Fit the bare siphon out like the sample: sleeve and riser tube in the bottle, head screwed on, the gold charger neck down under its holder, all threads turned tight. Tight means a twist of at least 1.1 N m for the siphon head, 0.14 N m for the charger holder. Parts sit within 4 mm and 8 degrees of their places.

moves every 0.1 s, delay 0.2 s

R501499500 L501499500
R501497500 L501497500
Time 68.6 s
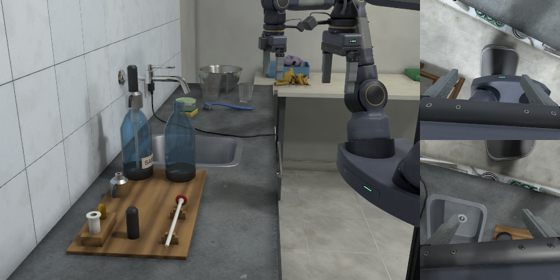C518 R547565605500600500520500402110e615506644 L575555518500600500480500598110e648505492

R501490500e500491500 L501490500e500491500
R502481500e501482500 L502482500e500482500
R502475500e501477500 L502475500e500477500
R501473500e500478500 L501473500e500477500
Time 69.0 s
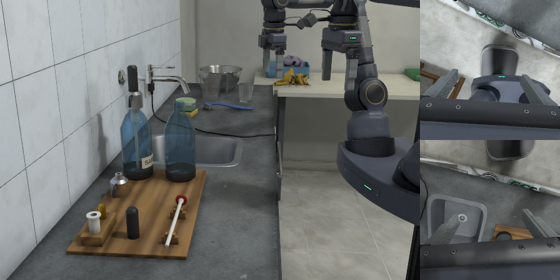C518 R547563605500600500520500402110e615505644 L575552518500600500480500598110e648504492

R501475500e499478500 L501475500e499478500
R501478501e500478500 L501478500e500478500
R501481501e500478500 L502481500e501478500
R501487500e500481500 L502487501e501481500
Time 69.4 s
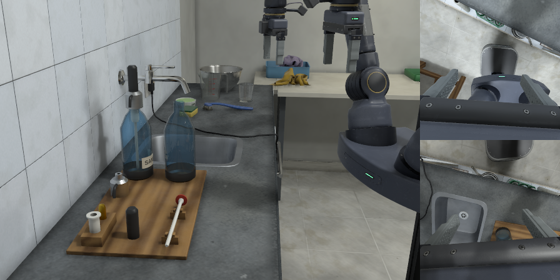C518 R547551605500600500520500402110e615493644 L575541518500600500480500598110e648492492

hold
hold
hold
hold
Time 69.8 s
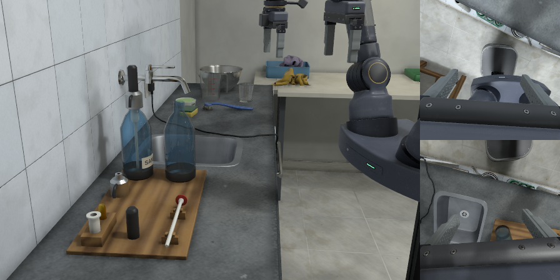C518 R547548605500600500520500402110e615488644 L575538518500600500480500598110e648487492

hold
B500501498
B501503492
R502499500 B501506483
B502509472
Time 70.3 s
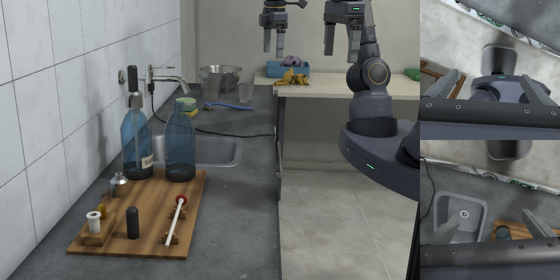C518 R547548606500600500519500402110e616488644 L575538519500600500480500598110e648487492

B503513462
B505516454
B505520445
B506522437
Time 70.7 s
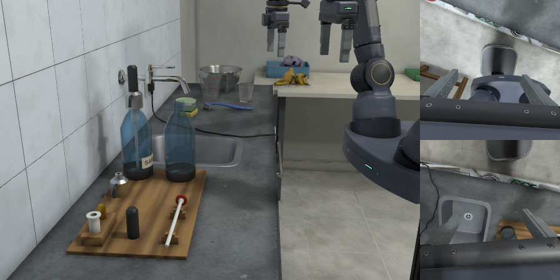C518 R550548610500600500512500401110e621488643 L571538521500600500487500599110e642487489

B507524431
B508525426
B508527422
B508527419
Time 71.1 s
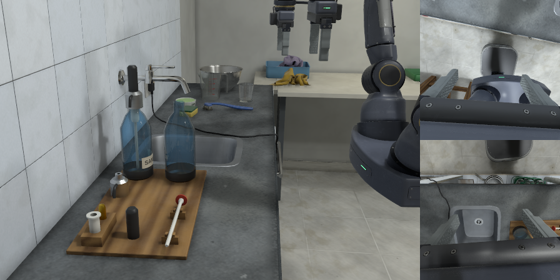C518 R558548618500600500494500400110e633488638 L563538527500600500505500600110e627487483

B508529416
B509529415
B509528418
B508528418
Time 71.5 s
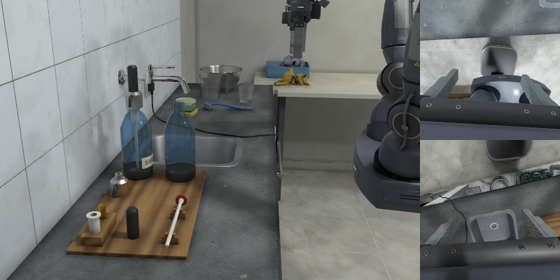C518 R571548628500600500468500405110e651488626 L552538539500600500531500595110e600487480

B507526423
B507525427
B507523433
B506521440
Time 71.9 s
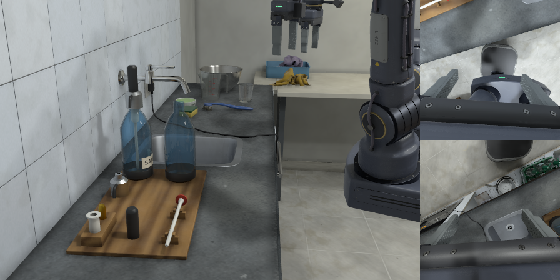C518 R584548633500600500450500414110e660488617 L547538550500600500550500586110e584487482

B505519446
B504515456
B503512465
B502509475
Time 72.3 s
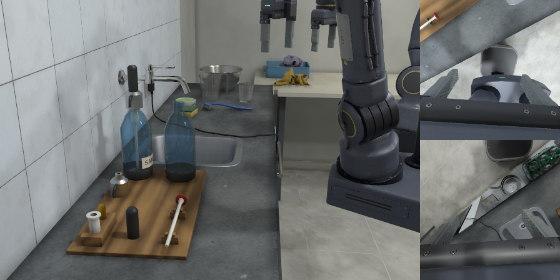C518 R596548636500600500434500425110e668488604 L543538561500600500566500575110e565487488

B501505485
hold
hold
hold
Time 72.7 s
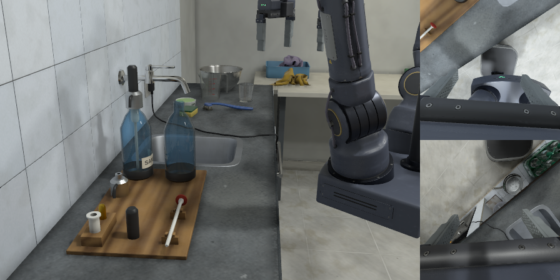C518 R600548636500600500429500430110e670488600 L543538565500600500571500571110e561487489

hold
L488508489500501500500
L474517479500501500460
L463523471500502500460
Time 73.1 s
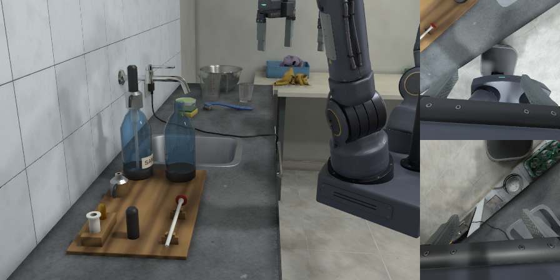C518 R600548636500600500429500430110e670488600 L543538565500600500571500570110e561487490

L460525469500502500460
L458527467500502500500
L457528466500502501460
L457528466500502501463
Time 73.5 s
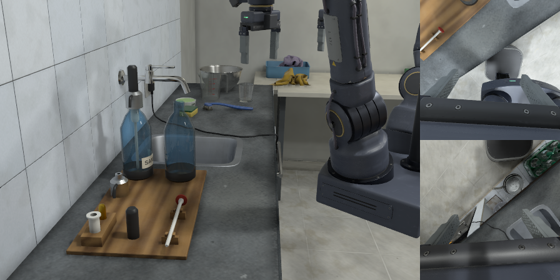C518 R600548636500600500429500430110e670488600 L529547555501600500573500569102e562488485

L458527467500502501500
L459527468500502501500
L457528467500503501500
L457528467
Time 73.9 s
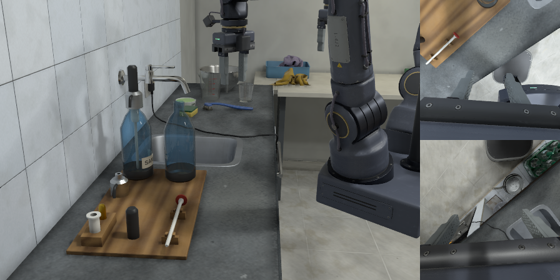C518 R600548636500600500429500430110e670488600 L509560540500600500575500566050e562488485

L457527467500502500500
L458527467500502501500
L458527467500503501500
L457527467
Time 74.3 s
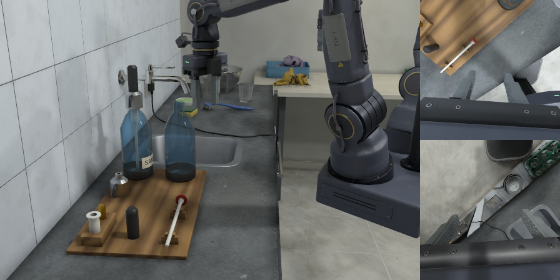C518 R600548636500600500429500430110e670488600 L490572526501600500577499564050e554489492

L457527468500502501500
L457528467500502501500
L458528468501503501500
L457528467
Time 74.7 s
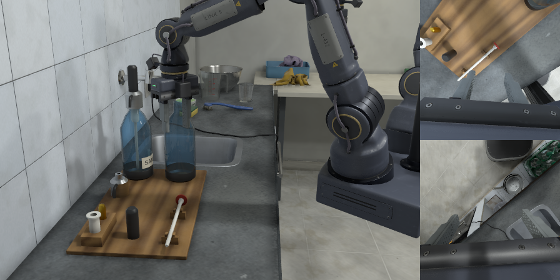C518 R600548636500600500429500430110e670488600 L474582514500600500579500561050e544493498

L457528468500502501500
L457527468500503501500
L457528468
L458527469500502500500
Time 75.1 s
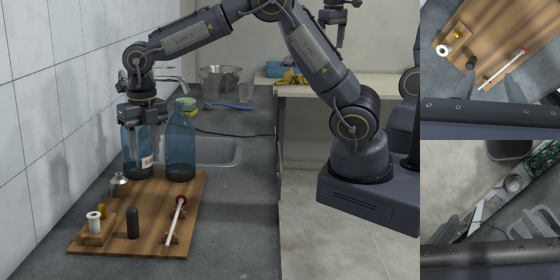C518 R600548636500600500429500430110e670488600 L454596498500600500581500558050e523508500

L460526471500502500500
L466522475500502501500
L474516481
L485508489500501501500
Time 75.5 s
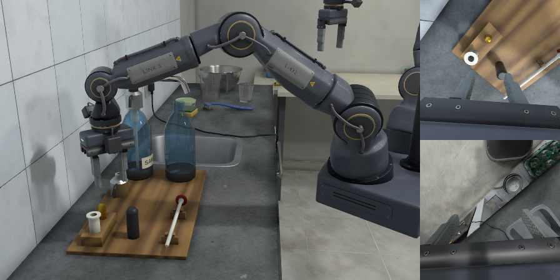C518 R600548636500600500429500430110e670488600 L436608485501600500583499555050e509529496

hold
hold
hold
hold
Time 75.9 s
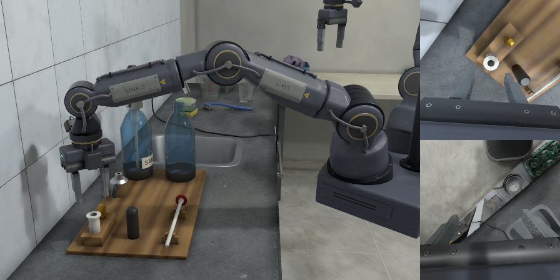C518 R600548636500600500429500430110e670488600 L430611481500600501584500554050e506535494

hold
L502498500
L503498500
hold
L502498501
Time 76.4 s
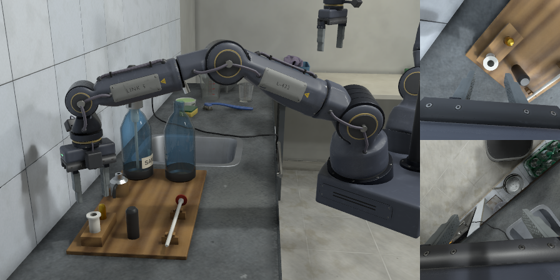C518 R600548636500600500429500430110e670488600 L431611481500600500584500554050e506535494

hold
hold
L500507501
L499516503
